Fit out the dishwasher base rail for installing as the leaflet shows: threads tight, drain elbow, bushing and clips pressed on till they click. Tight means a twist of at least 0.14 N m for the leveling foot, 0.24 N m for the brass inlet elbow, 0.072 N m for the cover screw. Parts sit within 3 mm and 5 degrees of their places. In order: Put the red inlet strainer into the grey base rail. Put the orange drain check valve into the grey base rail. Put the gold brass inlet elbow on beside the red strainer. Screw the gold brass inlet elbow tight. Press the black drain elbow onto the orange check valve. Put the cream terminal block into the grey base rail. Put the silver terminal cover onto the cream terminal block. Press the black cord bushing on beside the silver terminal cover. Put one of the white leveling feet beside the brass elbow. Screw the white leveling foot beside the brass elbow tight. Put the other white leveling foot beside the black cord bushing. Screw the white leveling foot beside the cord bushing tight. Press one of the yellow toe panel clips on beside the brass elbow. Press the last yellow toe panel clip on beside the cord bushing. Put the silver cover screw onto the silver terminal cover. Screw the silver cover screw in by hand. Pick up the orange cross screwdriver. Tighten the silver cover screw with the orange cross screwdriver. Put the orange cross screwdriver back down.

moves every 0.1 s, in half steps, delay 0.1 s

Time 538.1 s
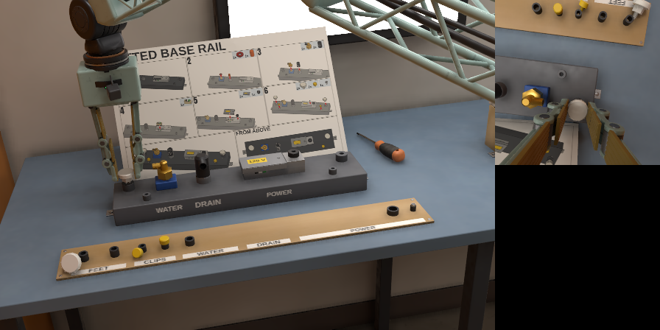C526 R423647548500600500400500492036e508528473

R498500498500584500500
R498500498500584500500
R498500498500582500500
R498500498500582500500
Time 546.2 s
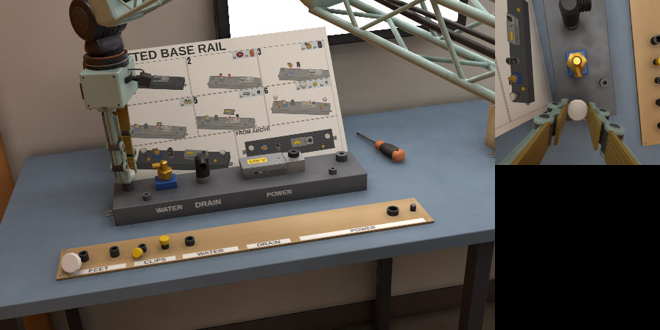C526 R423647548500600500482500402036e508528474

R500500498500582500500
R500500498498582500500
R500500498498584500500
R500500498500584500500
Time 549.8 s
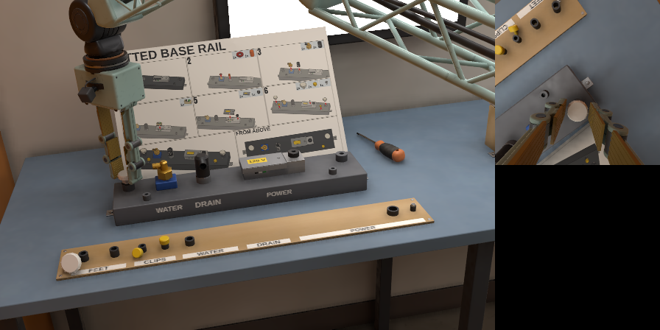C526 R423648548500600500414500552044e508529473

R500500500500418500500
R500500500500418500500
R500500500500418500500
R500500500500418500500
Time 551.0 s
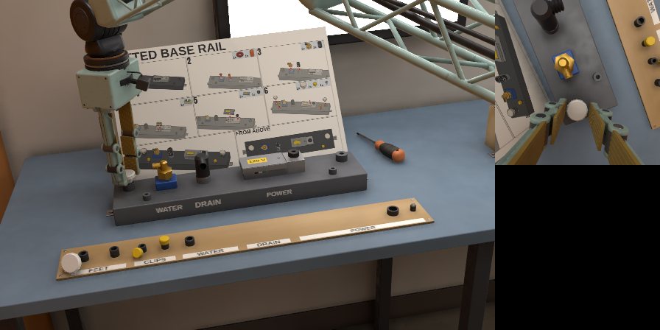C526 R423648548500600500473499404044e508529474

R500500500500418500500
R500500500500418500500
R500500500500418500500
R500502500500418500500
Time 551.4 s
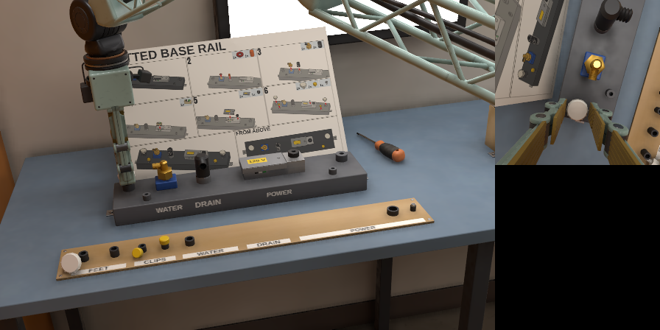C526 R423647548500600499534499406044e508529474

R500500500502418500500
R500500500502418500500
R500498498500418500500
R500500500500418500500
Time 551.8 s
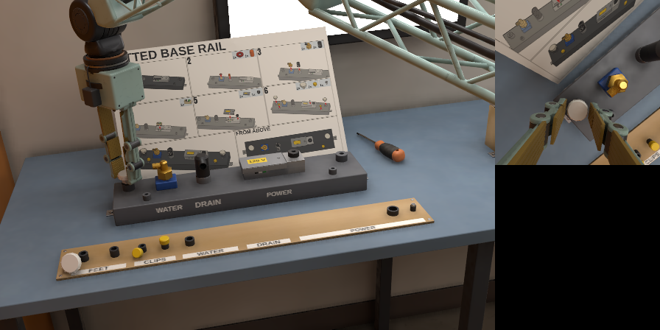C526 R423648548500600500582500443044e508529474

R500500500500418500500
R500500500500418500500
R500500500500418500500
R500500500500418500500
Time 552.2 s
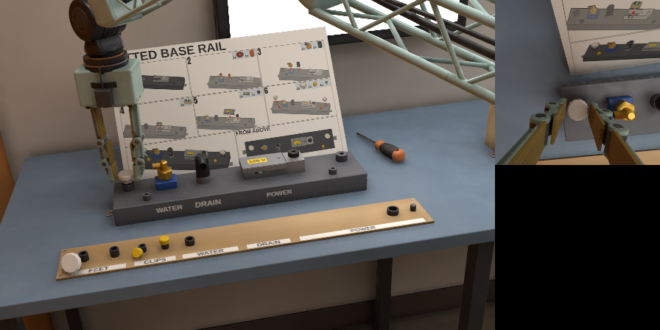C526 R423648548500600500600500500044e508529474

R500500500500420500500
R500500500500444500500
R500500500500476500500
hold
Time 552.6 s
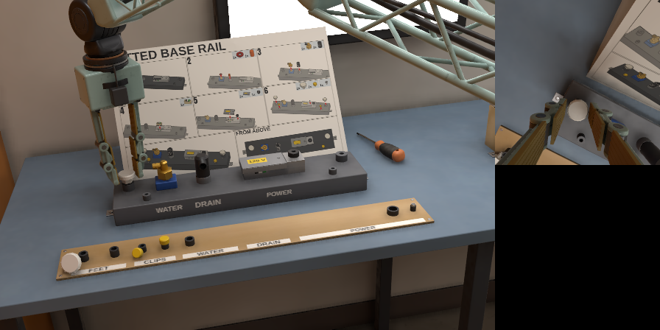C526 R423648548500600500585500552044e508529474

R500500500500500500485
hold
hold
hold
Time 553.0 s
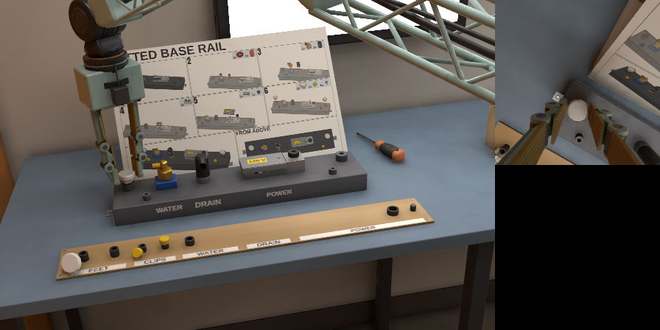C526 R423648548500600500584500554039e508529474

hold
hold
R500500500500536500500
R500500500500570500504
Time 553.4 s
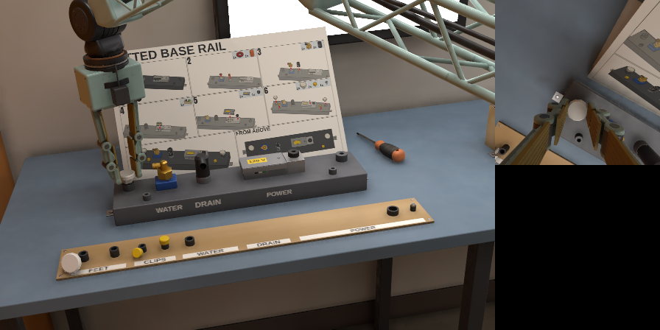C526 R423648548500600500585500552036e508529474

R500500500500584500500
R498500500500584500500
R498500500500584500500
R500500500500584500500
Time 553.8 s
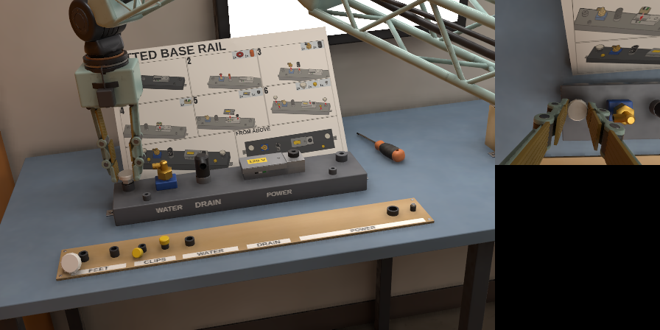C526 R423648548500600500600500493036e508529474

R500500500500584500500
R500500500500584500500
R500500500500582500500
R500500500500582500500
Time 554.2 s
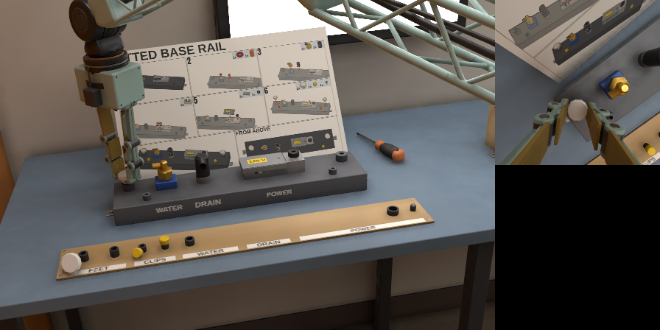C526 R423648548500600500576500435036e508529474

R500500500500584500500
R500500500500584500500
R500500500500584500500
R500500498500584500500
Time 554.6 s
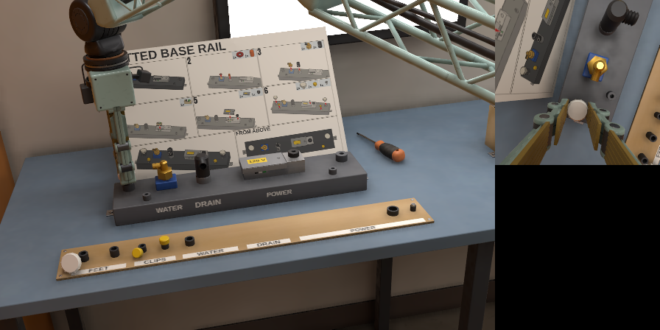C526 R423648548500600500524500403036e508529474

R500500498500584500500
R500500498500584500500
R500500498500584500500
R500500498500582500500
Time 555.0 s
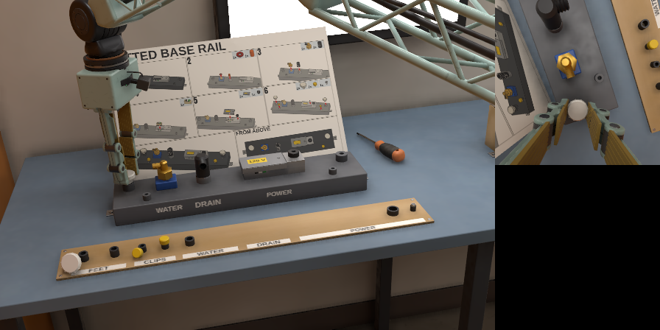C526 R423648548500600500462500407036e508529474

R500500498500580500500
R500500498500580500490
R500500498500580500500
R500500498500580500500
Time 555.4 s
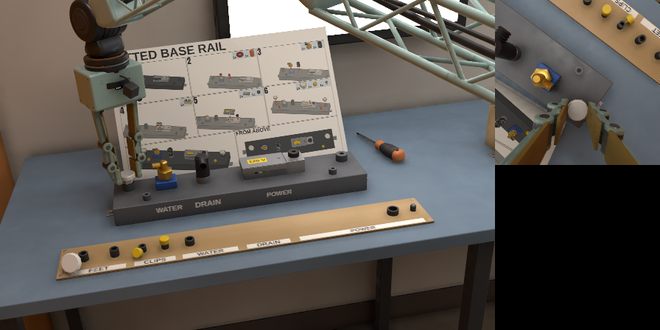C526 R423648548500600500416500445036e508529474

R500500498500580500500
R500500498500580500500
R500500498500582500500
R498500498500582500500
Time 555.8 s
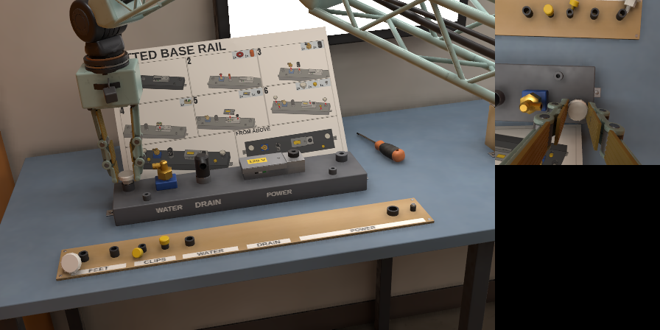C526 R423648548500600500400500502036e508529474

R498500498500580500500
R498500498500580500500
R500500498500580500500
R498500498500580500500
